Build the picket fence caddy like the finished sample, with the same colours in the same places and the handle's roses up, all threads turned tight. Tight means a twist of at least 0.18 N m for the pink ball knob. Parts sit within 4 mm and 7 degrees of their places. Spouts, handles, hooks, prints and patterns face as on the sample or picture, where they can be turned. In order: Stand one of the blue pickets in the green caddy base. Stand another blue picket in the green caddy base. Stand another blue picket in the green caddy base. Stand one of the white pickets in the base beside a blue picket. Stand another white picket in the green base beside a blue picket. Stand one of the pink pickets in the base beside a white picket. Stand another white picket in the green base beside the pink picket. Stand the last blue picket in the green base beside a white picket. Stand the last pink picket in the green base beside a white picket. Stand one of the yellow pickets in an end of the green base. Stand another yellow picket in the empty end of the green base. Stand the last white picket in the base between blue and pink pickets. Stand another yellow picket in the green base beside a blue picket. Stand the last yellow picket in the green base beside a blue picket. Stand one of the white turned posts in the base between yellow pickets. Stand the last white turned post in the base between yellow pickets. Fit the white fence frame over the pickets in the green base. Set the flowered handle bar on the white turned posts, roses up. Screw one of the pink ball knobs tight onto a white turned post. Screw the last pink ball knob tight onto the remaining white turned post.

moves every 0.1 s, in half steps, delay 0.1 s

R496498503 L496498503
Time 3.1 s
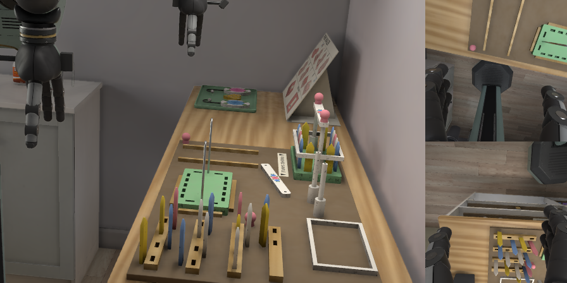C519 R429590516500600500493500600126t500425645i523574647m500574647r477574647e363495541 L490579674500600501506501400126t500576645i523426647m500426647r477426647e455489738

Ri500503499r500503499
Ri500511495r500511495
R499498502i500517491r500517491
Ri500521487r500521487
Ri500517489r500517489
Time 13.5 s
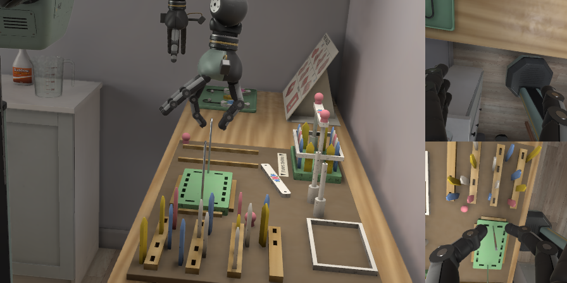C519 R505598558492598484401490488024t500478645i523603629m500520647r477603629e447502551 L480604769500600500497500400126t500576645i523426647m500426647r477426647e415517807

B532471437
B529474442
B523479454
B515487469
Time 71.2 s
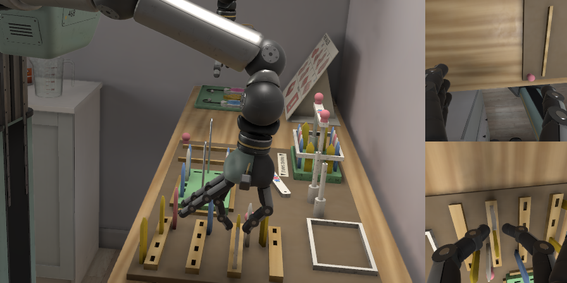C519 R519633514489599501401489507015t500483645i523603629m500515646r477603629e460532533 L514604727500600501475501403126t500576645i523426647m500426647r477426647e463518777

R497502501t500504500m500495500
R496500500t500504500m500495500
Rt500504500m500495500
Rt500504500m500495500
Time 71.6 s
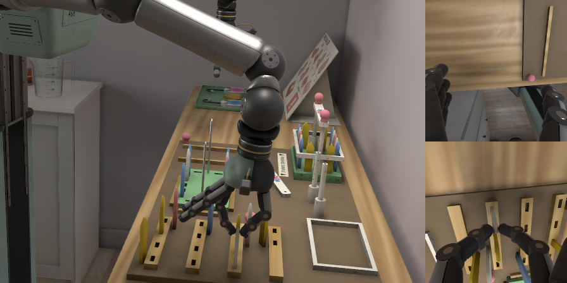C519 R519635514489599501401489507005t500487645i523603629m500510647r477603629e460533534 L514604728500600501475501403126t500576645i523426647m500426647r477426647e463518777

Rt500502499m500496498
Rt500507497i500497502m500488494r500497502
Rt500512494i500494505m500480489r500494505
Rt500514493i500494505m500479488r500494505
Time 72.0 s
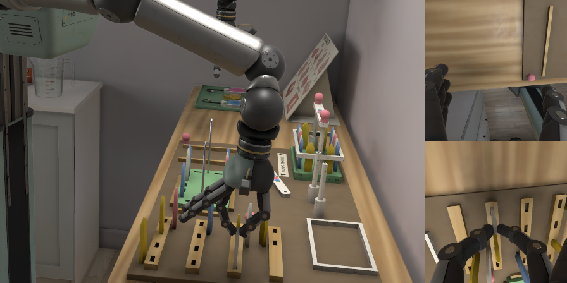C519 R519635514489599501401489507002t500488645i523601631m500508646r477601631e460533534 L514604727500600501475501403126t500576645i523426647m500426647r477426647e463518777

R496482500t500514493i500494505m500479489r500494505
R496462500i500494505r500494505
R497428501i500493505r500493505
R497404505i500493505r500493505
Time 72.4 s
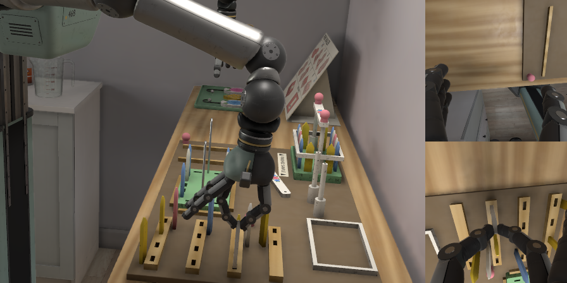C519 R519629514489599501401489507000t500489644i523594636m500507646r477594637e459531533 L514604727500600501475501403126t500576645i523426647m500426647r477426647e463518777

R496394520
R493406542i500495503r500496502
R492436573
R493470596e498470508
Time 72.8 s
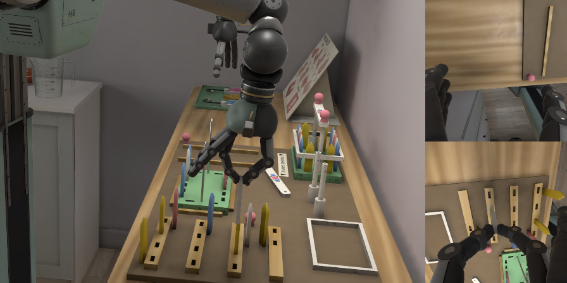C519 R519609520490600501401490508000t500489644i523587641m500507646r477587641e456518532 L514604727500600501475501403126t500576645i523426647m500426647r477426647e463518777

R493490608i500497501r500496502e506476515
R494496611i500497501r500495503e510480519
R493500612i500497502r500494503
R493500612i500496502e520492527
